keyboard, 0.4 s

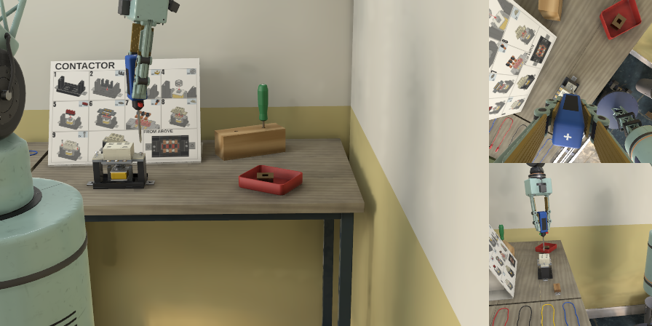R -270 384 1786, -15 99 -6, 39 0 -92, 41. Base. Camera 637, -1 31 95, 100 2 0

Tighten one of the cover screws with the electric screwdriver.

> a1 f12 x16
